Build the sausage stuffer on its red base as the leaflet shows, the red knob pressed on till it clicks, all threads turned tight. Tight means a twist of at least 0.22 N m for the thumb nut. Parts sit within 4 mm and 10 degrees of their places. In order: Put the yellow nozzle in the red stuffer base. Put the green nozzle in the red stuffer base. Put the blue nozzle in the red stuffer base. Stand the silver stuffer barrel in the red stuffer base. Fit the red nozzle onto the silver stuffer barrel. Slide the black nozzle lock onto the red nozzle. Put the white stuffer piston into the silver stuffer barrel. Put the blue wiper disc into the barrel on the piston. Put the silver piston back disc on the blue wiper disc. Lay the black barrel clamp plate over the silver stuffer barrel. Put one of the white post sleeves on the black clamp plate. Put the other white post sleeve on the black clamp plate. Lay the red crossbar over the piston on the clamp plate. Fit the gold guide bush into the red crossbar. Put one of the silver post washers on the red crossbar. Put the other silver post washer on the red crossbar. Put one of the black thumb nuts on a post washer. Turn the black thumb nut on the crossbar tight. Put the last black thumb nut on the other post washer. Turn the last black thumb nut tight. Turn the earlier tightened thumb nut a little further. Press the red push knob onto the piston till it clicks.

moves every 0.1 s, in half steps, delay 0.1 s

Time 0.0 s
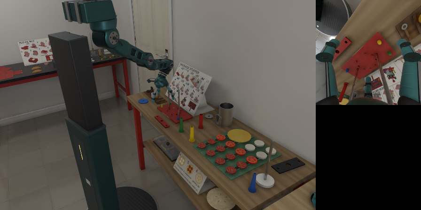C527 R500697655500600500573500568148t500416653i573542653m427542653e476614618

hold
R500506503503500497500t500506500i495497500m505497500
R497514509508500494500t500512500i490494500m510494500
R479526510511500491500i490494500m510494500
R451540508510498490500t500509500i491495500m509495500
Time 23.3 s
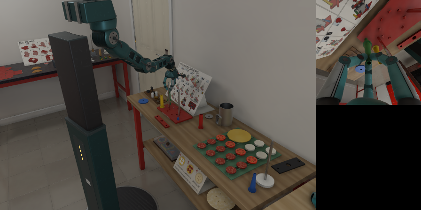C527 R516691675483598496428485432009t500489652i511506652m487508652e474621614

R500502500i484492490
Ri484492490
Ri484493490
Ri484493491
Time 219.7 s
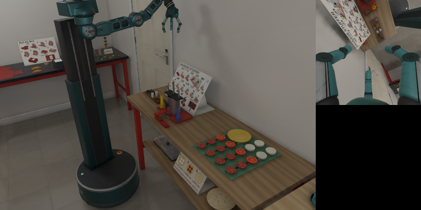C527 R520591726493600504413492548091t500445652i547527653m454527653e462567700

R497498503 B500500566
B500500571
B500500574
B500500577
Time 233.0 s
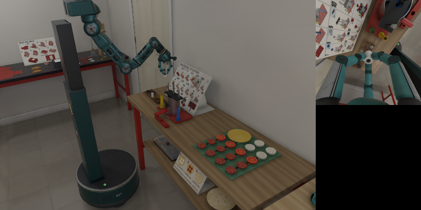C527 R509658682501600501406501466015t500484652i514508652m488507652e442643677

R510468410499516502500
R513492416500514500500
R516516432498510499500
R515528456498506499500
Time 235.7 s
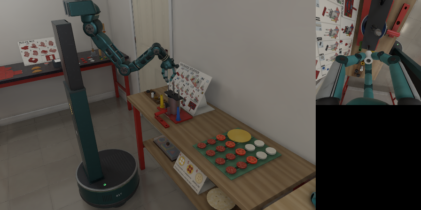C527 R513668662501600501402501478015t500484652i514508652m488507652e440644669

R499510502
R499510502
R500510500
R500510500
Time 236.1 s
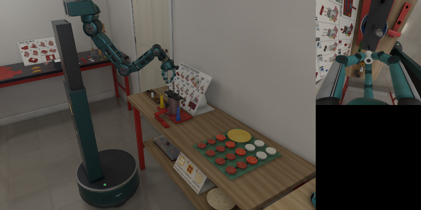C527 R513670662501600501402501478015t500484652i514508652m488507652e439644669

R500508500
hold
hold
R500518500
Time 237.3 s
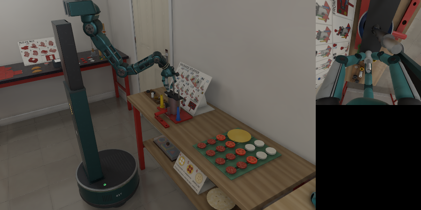C527 R513681662501600501402501478015t500484652i514508652m488507652e435647670

hold
Rt500505498i494496497m507497497
Rt500499500i499500500m501500500
Ri501500500m499500500
Rt500498500i501501500m499501500
Rt500498500i502501500m498501500
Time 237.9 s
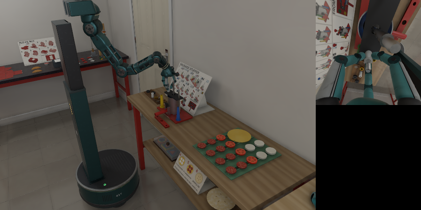C527 R513681662501600501402501478018t500482652i516509652m487508653e435647670

Rt500497500i502501500m498501500
Rt500493500i507504500m491505500
Ri506503500
hold
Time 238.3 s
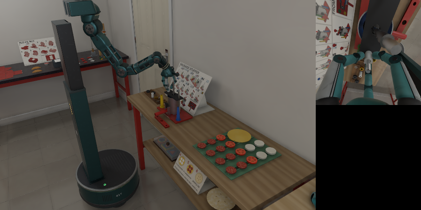C527 R513681662501600501402501478031t500476652i521512652m480511652e435647670

hold
hold
hold
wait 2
R499490502
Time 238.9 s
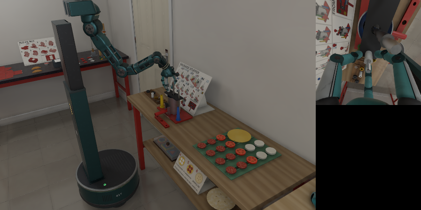C527 R513681662501600501402501478035t500474652i523513652m477513653e435647670

R499476502
R502458501
R500444500
R494440511
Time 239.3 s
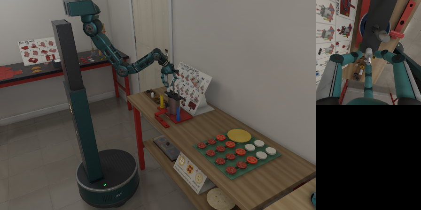C527 R513673662501600501402501478035t500474652i523513652m477513653e437645670

R483442527
R470460552500496500500
R458486573499490502500
R451512583499486502500
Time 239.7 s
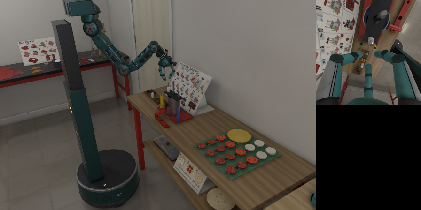C527 R506665675501600500404501473035t500474652i523513652m477513653e437646674

R452530581500482500500
R457544577502480501500
R459554571501478503500
R461560568499476502500
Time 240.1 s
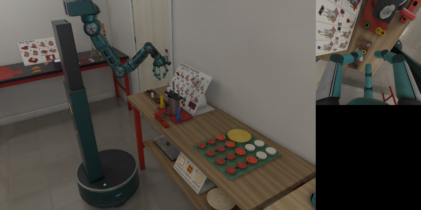C527 R497673690501600500408501460035t500474652i523513652m477513653e426652680

R462564566500474500500
R463566564502476501500
R466568563502476501500
R467570562500478500500
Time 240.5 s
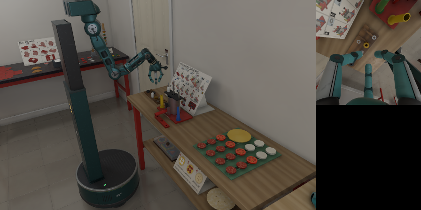C527 R488690706500600500419500442035t500474652i523513652m477513653e415656683

R465570561500480500500
R468566551500482500500
R477558538503488499500
R486548522503492499500
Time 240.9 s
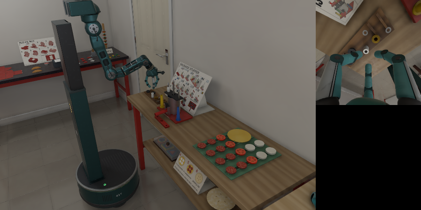C527 R483704716500600500426500433035t500474652i523513652m477513653e408657684

R494534508
R498522504500498500500
R501514503
R500508500
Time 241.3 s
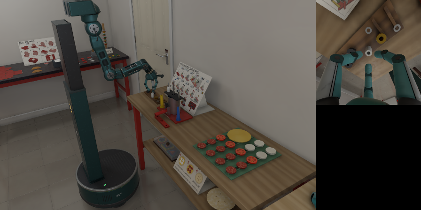C527 R482708717500600500427500432035t500474652i523513652m477513653e407657684

hold
hold
hold
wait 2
R501514498
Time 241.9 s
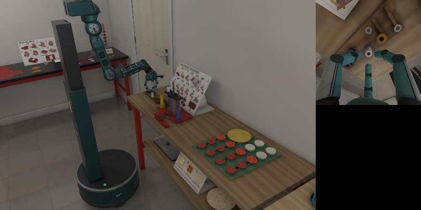C527 R482708717500600500427500432035t500474652i523513652m477513653e407657684

R501528498
R501534498
R500530500
R500522500
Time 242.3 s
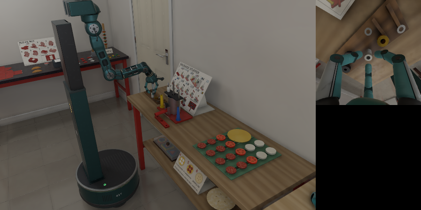C527 R482716717500600500427500432035t500474652i523513652m477513653e407657684

R500516500
hold
hold
hold
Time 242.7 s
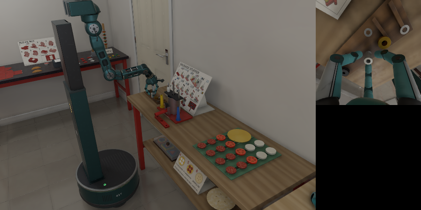C527 R482717717500600500427500432035t500474652i523513652m477513653e407657684

Rt500504500i496498500m505497500
hold
Ri496498500
Rt500504500i496498500m505497500
Rt500504500i496498500m505497500
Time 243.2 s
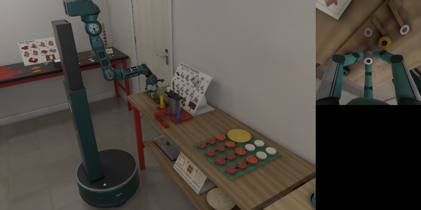C527 R482717717500600500427500432027t500478652i519511652m482511653e407657684

Ri496498500m505497500
Rt500504501i496498500m505497500
Rt500504501i496498500m505497500
Rt500500499i499499500m502499499
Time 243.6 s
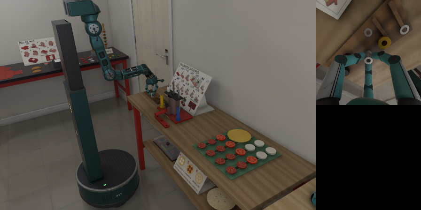C527 R482717717500600500427500432017t500482653i515509653m486508654e407657684

Rt500504498i494496497m507496496
Rt500508495i489493493m512493492
Rt500511495i486492492m514492491
R500492500t500510495
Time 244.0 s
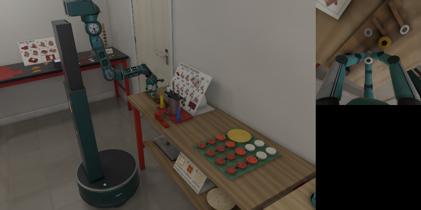C527 R482717717500600500427500432015t500483652i514508652m488507652e407657684

R500474500
R503456495m513493493
R508440486t500509496
R514428474
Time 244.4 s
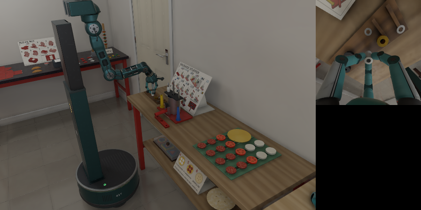C527 R483708715500600500427500432015t500484652i514508652m488507652e407657684

R524422459500502500500
R531422446500504500500
R532422440499506502500
R533424438499506502500
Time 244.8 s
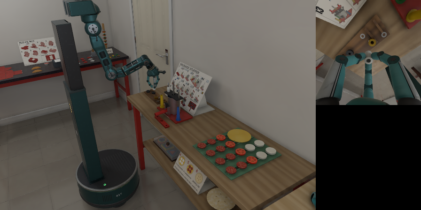C527 R489691704500600500425500434015t500484652i514508652m488507652e414656683

R533426438499506502500
R534428437499506502500
R534430437500506500500
R538432434500508500500
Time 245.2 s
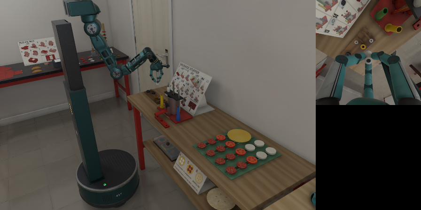C527 R495677692500600500422500437015t500484652i514508652m488507652e426652679

R539432432499508502500
R537436431499508502500
R538438430500508500500
R539442428500508500500
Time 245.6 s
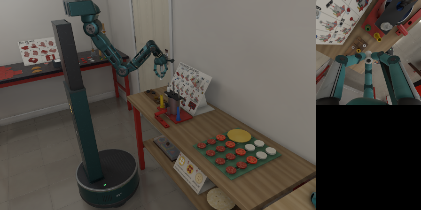C527 R503662677500600500419500442015t500484652i514508652m488507652e439644672

R541444424498508499500
R544450422498508499500
R545456420499508502500
R549468417500508500500
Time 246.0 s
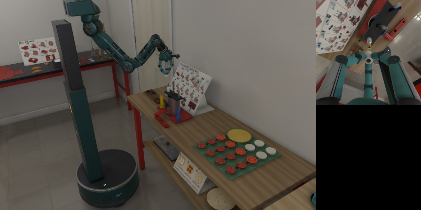C527 R513650660500600500415500447015t500484652i514508652m488507652e451634662

R550480416498508499500
R549500417498506499500
R548522419499506497500
R541540431
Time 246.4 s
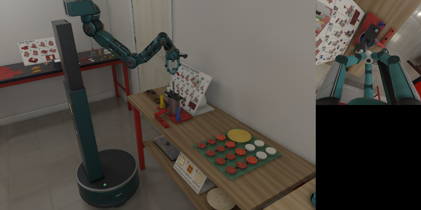C527 R523648641499600500413499452015t500484652i514508652m488507652e456623652

R530552453498504499500
R519552474
R509542491
R503528499499500497500
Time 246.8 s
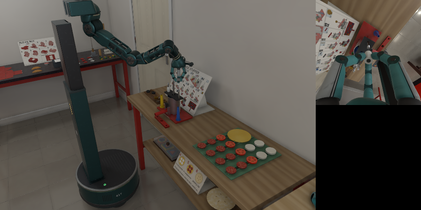C527 R529658631499600500411499454015t500484652i514508652m488507652e457621649

R499518502
hold
R500504500
hold
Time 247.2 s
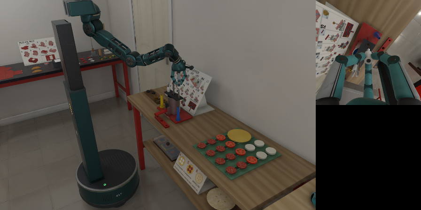C527 R529662631500600500411500454015t500484652i514508652m488507652e456622650

hold
Ri486491492m512494494
R499498502
hold
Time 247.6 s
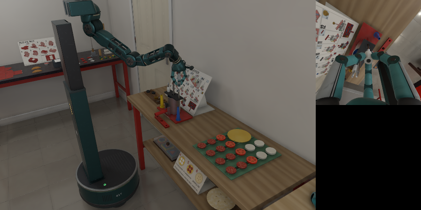C527 R529662631500600500411500454015t500484652i514508652m488507652e456622650

hold
hold
R500502500
R499506502497500501500
R498510504
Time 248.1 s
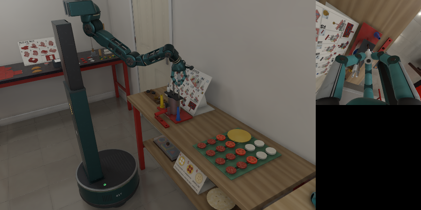C527 R529662631500600499411499454015t500484652i514508652m488507652e456623650

R498510504497500501500
R499510502
R500510500
R500510500
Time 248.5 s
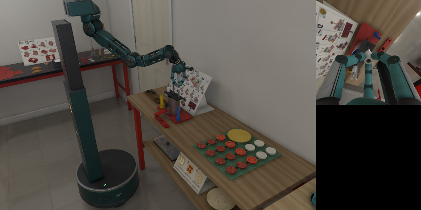C527 R529665632499600498411498454015t500484652i514508652m488507652e455624651

R500510500
R500510500
R500510500
R500508500
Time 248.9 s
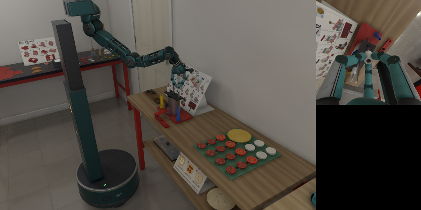C527 R529667632499600498411498454015t500484652i514508652m488507652e455624651

R500508500
R500510500
R500510500
R500510500
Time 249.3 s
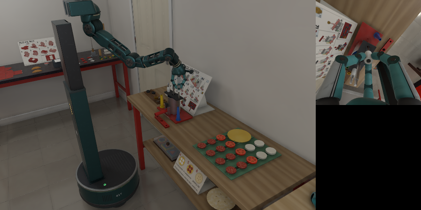C527 R529669632499600498411498454015t500484652i514508652m488507652e455625651

R500510500
R497510501
hold
hold
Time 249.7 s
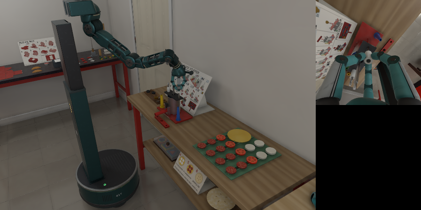C527 R529670632499600498411498454015t500484652i514508652m487507652e454625651

R500518500
R500534500
R500540500
R500538500t500507497i489493494m511495495
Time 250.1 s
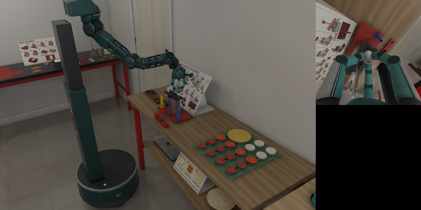C527 R529676632499600498411498454015t500484652i514508652m487507652e454626651

R500530500t500506498i491494495m509496496
R500518500i491494495m509496496
Rt500506497i491494495m509496496
R499502502i491494495m509496496
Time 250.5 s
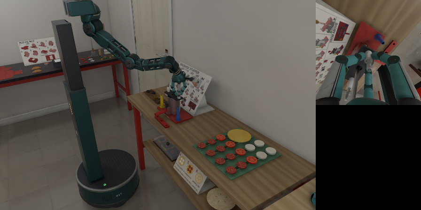C527 R529681632499600498411498454015t500483652i514508652m487507653e453626652

hold
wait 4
R501502503
hold
Ri489493494m510496495
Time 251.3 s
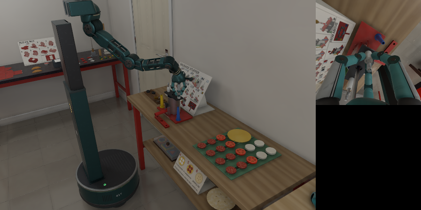C527 R529681632499600498411498454015t500483652i515508652m487507653e453627652

Rt500507496i488492493m511495494
Rt500509496i487492492m512494493
Rt500504498i493496496m506497497
Rt500500501i500500501m500500501
Rt500499500i501500500m499501500
Rt500498500i501501500m498501500
Rt500497500i501501500m498501500
